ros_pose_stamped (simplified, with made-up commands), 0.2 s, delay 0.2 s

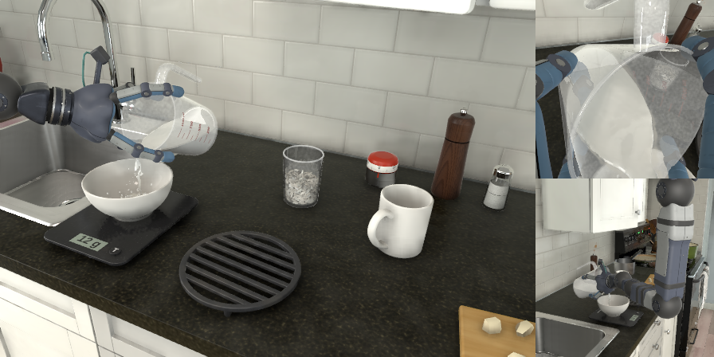R 506 -2 1069, 95 0 -32, -17 -85 -49, 122, tips 0 -67 148, 79 -4 147, -1 71 150, -62 -3 147. Base. Camera 328 -750 1352, 42 78 -46, 89 -46 2
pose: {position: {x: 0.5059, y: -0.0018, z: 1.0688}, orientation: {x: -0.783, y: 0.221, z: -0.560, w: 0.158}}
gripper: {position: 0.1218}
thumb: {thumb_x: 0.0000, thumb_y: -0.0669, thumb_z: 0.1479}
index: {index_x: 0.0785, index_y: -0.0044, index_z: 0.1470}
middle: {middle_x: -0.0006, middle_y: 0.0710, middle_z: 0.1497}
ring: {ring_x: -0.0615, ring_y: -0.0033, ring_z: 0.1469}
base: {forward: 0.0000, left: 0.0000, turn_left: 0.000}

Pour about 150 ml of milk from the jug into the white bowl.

pose: {position: {x: 0.5043, y: -0.0037, z: 1.0724}, orientation: {x: -0.763, y: 0.230, z: -0.579, w: 0.171}}
gripper: {position: 0.1067}
thumb: {thumb_x: -0.0020, thumb_y: -0.0419, thumb_z: 0.1469}
index: {index_x: 0.0396, index_y: -0.0031, index_z: 0.1510}
middle: {middle_x: 0.0062, middle_y: 0.0486, middle_z: 0.1528}
ring: {ring_x: -0.0205, ring_y: -0.0093, ring_z: 0.1389}
